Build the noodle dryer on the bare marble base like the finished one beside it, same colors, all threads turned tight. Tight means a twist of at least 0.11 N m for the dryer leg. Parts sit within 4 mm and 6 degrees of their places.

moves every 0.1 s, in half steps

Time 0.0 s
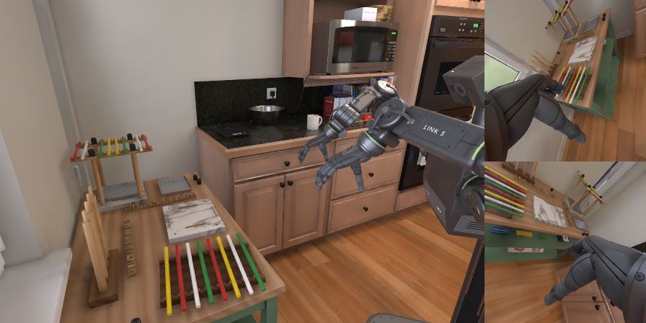C521 R566593492500600500405500530081t513490603i518589604m503590605r489590602l476588586e642537538 L560576404500600500595500469081t513510603i518411604m503410605r489410602l476412586e607544325

R503498500 L503498500
hold
Ri501500500r500491501l500498501
Rm501500500r500464495l502480506
Ri502500500m502500500r502447473l505455497
Rr502458456l506449473
Rr502481463l503469461
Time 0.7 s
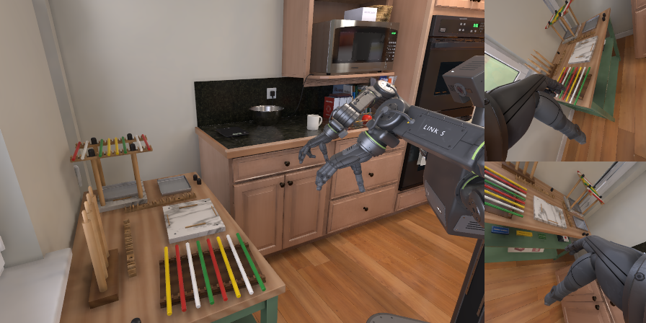C521 R566593492500600500405500530081t513490603i520589604m505590605r491536576l481542582e642537538 L560576404500600500595500469081t513510603i518411604m503410605r489410602l476412586e607544325

Rl501491471
Rl501500489
Rr500501496l501500495
Rr500500498l501500498
Rl500500498 Li501500500r500509501l500502501
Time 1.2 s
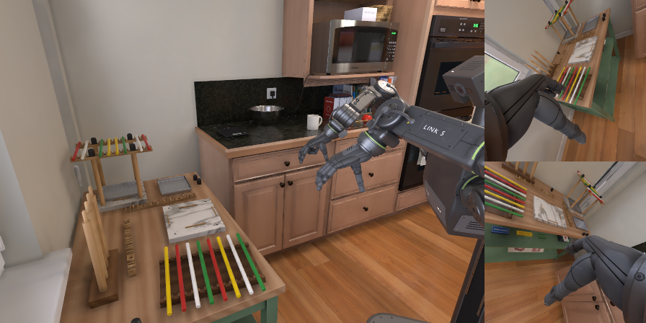C521 R566593492500600500405500530081t513489603i520589604m505590605r492533556l482532551e642537538 L560576404500600500595500469081t513510603i518411604m503410605r489410602l476412586e607544325

Rr500500499l500500499 Lm501500500r500536496l502520506
Li502500500m502500500r502553473l505545497
Lr502543457l506551473
Lr502519463l503531461
Ll501509472
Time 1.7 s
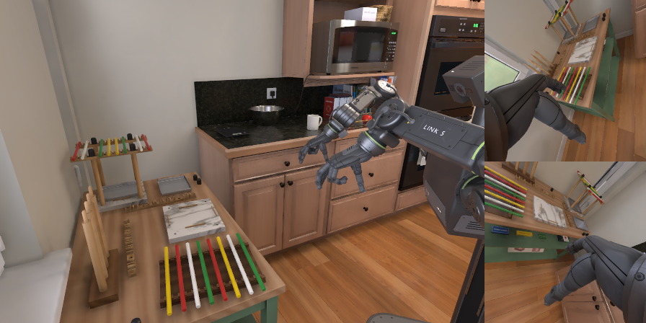C521 R566593492500600500405500530081t513489603i520589604m505590605r492533555l482533550e642537538 L560576404500600500595500469081t513510603i520411604m505410605r491467564l482468564e607544325

Ll501500489
Lr500499496l501500495
R503498500 L503496500r500500498l501500498
R503490500e497492500 L503490500r500500498l500500498e498490501
R503478500e497480500 L503478500r500500499l500500499e498478501
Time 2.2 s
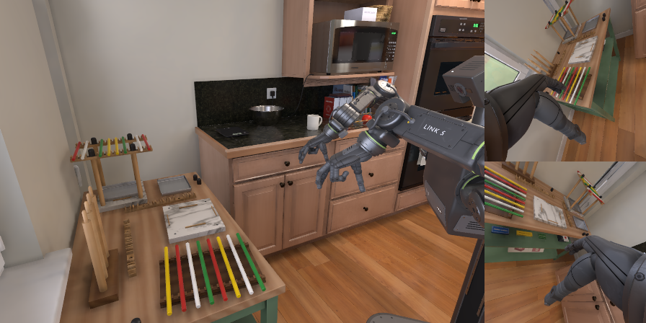C521 R566593492500600500405500530081t513489603i520589604m505590605r492533555l482533550e642537538 L560576404500600500595500469081t513511603i520411604m505410605r491467557l482468552e607544325

R501466502e497466500 L503466500e498466501
R503456500e499456498 L503456500e498456501
R503446500e499450498 L503446500e498450501
R503436500e502446499 L503436500e500444503
R503436500e500448500 L503436500e500444503
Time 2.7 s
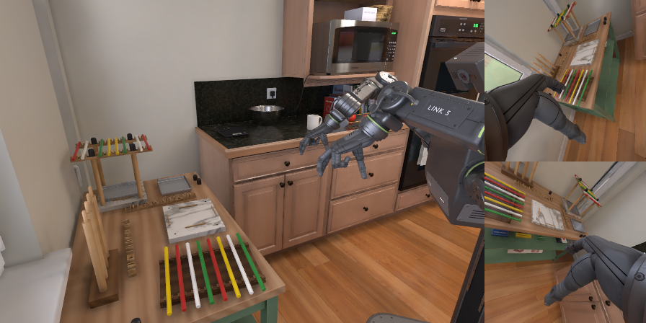C521 R566584492500600500405500530081t513489603i520589604m505590605r492533555l482533550e642528538 L560567404500600500595500469081t513511603i520411604m505410605r492467556l482467551e607534325

R501442502e500448500 L503442500e500446503
R501448502e497450500 L501448502e498448501
R501448502e499450498 L501448502e498448501
R503450500e497450500 L501450502e498450501
R503448500e499450498 L503448500e500448500
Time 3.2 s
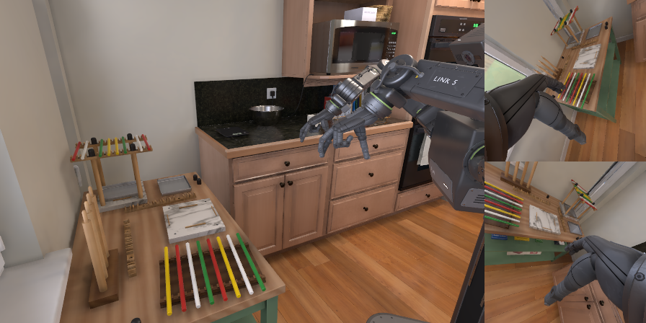C521 R566570492500600500405500530081t513489603i520589604m505590605r492533555l482533550e643516538 L560554404500600500595500469081t513511603i520411604m505410605r492467556l482467551e607523326

R503450500e497450500 L503450500e500450500
R503448500e497450500 L503448500e500448500
R503450500e497450500 L503450500e498448501
R503448500e497450500 L503446500e498448501
R503450500e497450500 L503448500e498450501
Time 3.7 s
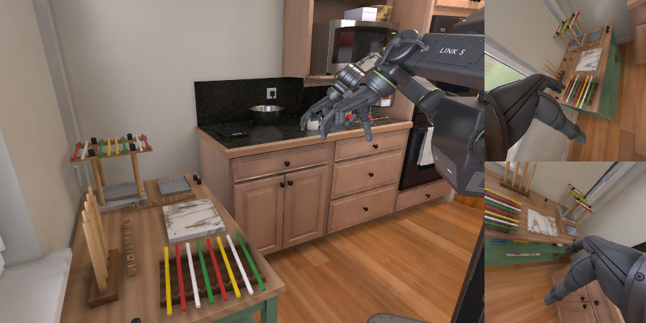C521 R566559492500600500405500530081t513489603i520589604m505590605r492533555l482533550e643505538 L560543404500600500595500469081t513511603i520411604m505410605r492467556l482467551e607512326

R503448500e499450498 L503448500e498450501
R503448500e499450498 L503448500e500450500
R503450500e497452500 L503452500e500450500
R503448500e497450500 L503448500e498448501
R503448500e497450500 L503448500e498448501
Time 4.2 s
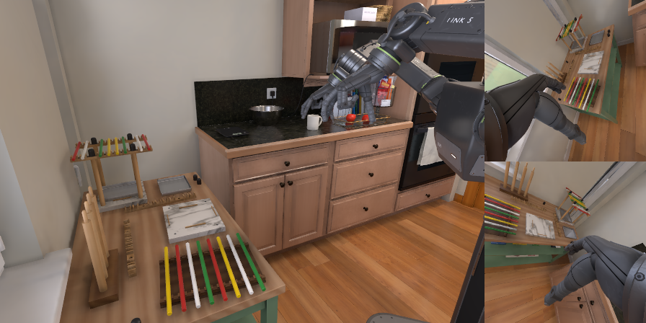C521 R566549492500600500405500530081t513489603i520589604m505590605r492533555l482533550e643494538 L560533404500600500595500469081t513511603i520411604m505410605r492467556l482467551e607501326

R503448500e499448498 L503446500e498448501
R503448500e499450498 L503448500e498448501
R503450500e497450500 L503450500e498450501
R503452500e497452500 L503452500e498450501
R503456500e497454500 L503456500e497452500
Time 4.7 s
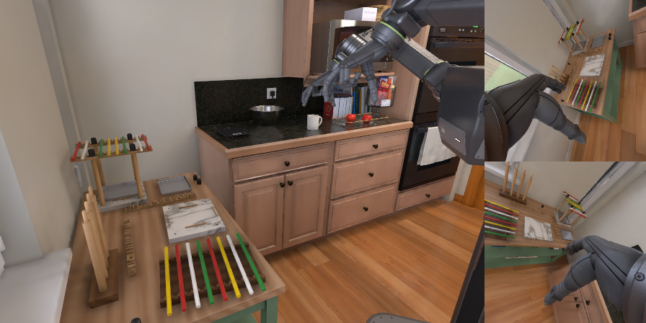C521 R566537492500600500405500530081t513489603i520589604m505590605r492533555l482533550e643483538 L560521404500600500595500469081t513511603i520411604m505410605r492467556l482467551e607490326

R503464500e496458501 L503464500e499456498
R503476500e496470501 L503476500e497470500
R503488500
hold
L503496500
hold
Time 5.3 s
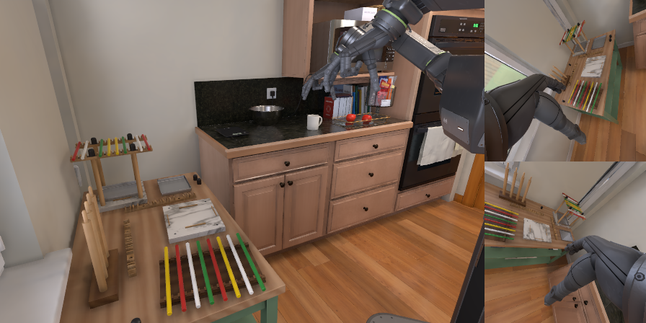C521 R566533492500600500405500530081t513489603i520589604m505590605r492533555l482533550e642477538 L560516404500600500595500469081t513511603i520411604m505410605r492467556l482467551e607484325

hold
hold
hold
B503498502
B509493505
B515488508
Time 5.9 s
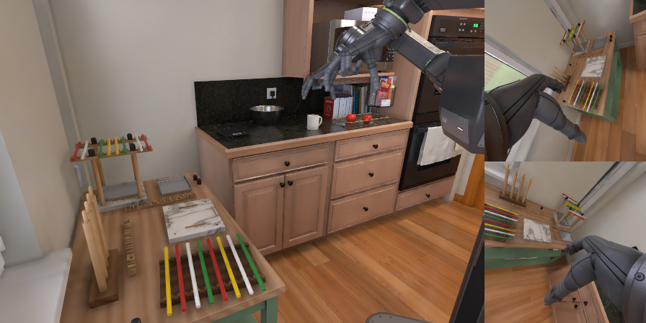C521 R566532492500600500405500530081t513489603i520589604m505590605r492533555l482533550e640477539 L560516404500600500595500470081t513511603i520411604m505410605r492467556l482467551e606484326

B521484511
B526481514
B532477517
B537473520
B541469522
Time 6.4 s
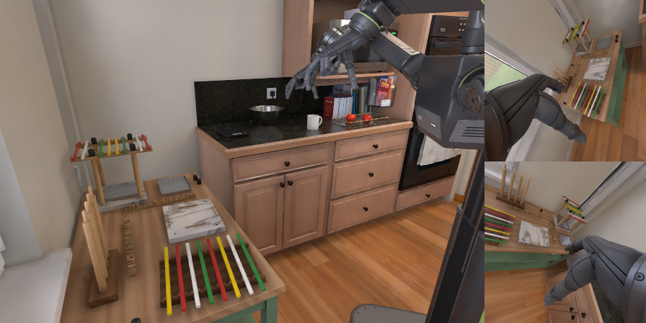C521 R550532501500600500403500525081t513489603i520589604m505590605r492533555l482533550e623477552 L550516413500600500597500475081t513511603i520411604m505410605r492467556l482467551e601484338

B545466524
B550464526
B553462528
B556460530
B558458531
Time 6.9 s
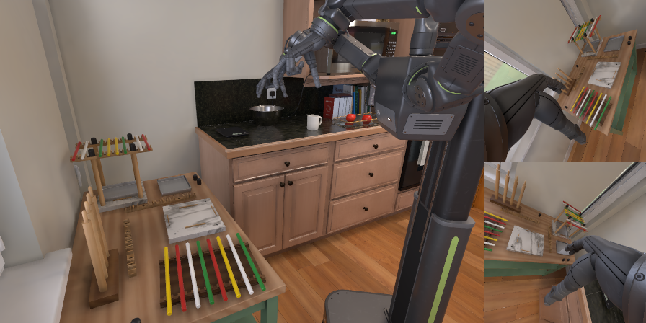C521 R527532513500600500401500516081t513489603i520589604m505590605r492533555l482533550e591477572 L534516425500600500599500484081t513511603i520411604m505410605r492467556l482467551e590484357

R503498500 B559457532
B560457532
B560457532
B560456532
B559457532
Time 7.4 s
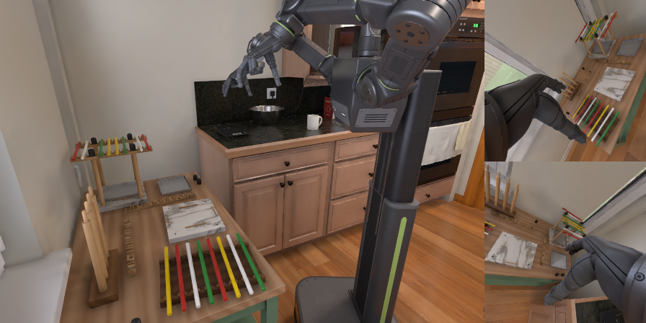C521 R491532527500600500400500503081t513489603i520589604m505590605r492533555l482533550e551477592 L509516440500600500600500497081t513511603i520411604m505410605r492467556l482467551e575484378

B558458531
B556460529
B553462528
B549464526
B545467524
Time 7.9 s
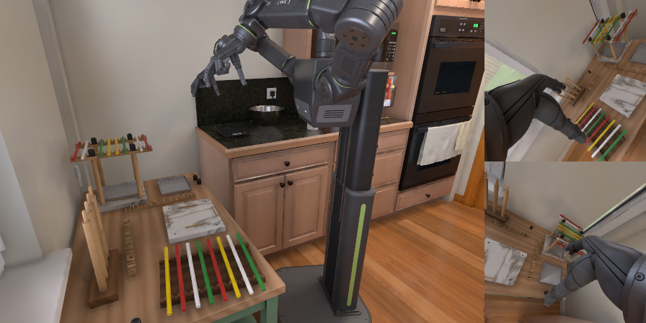C521 R459533535500600500400500493081t513489603i520589604m505590605r492533555l482533550e513477606 L486516451501600500600499507081t513511603i520411604m505410605r492467556l482467551e560484395

B541470522
B537473520
B532476517
B526480514
B520485511
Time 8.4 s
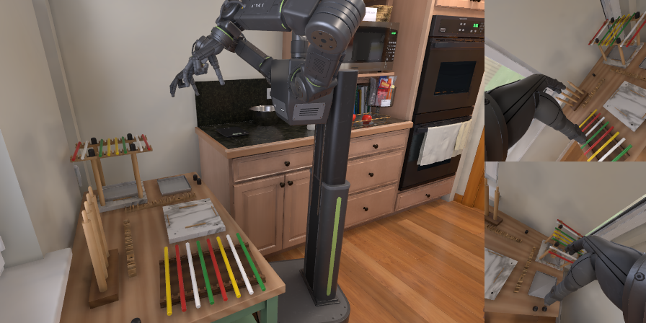C521 R438533538500600500401500486081t513489603i520589604m505590605r492533555l482533550e487477613 L471516456501600500599499514081t513511603i520411604m505410605r492467556l482467551e548484406

B514489508
B509494505
hold
hold
hold
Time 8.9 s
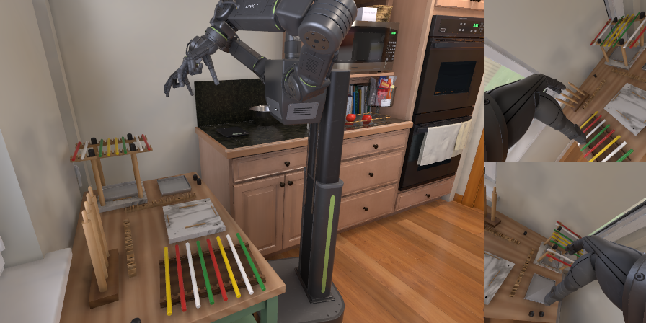C521 R434532538500600500401500484081t513489603i520589604m505590605r492533555l482533550e481477614 L468516457500600500599500516081t513511603i520411604m505410605r492467556l482467551e546484408

hold
hold
hold
hold
hold
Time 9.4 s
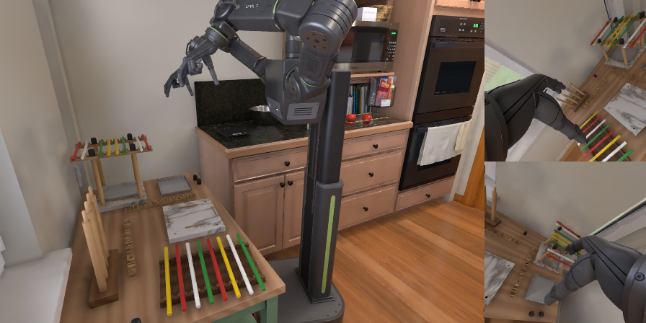C521 R434533538500600500401500484081t513489603i520589604m505590605r492533555l482533550e481477613 L468516457501600500599499516081t513511603i520411604m505410605r492467556l482467551e546484408

hold
B501500502
B503500513
B508500530
B513500548
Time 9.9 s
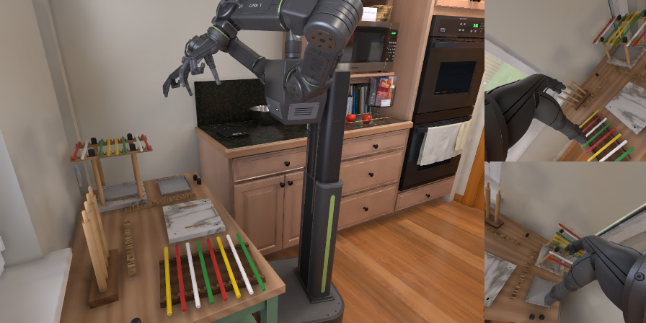C521 R433532533500600500402500480081t513489603i520589604m505590605r492533555l482533550e476477610 L470516453500600500598500520081t513511603i520411604m505410605r492467556l482467551e549484407

B516500559
B517500563
B516499559
B513499549
B508500533
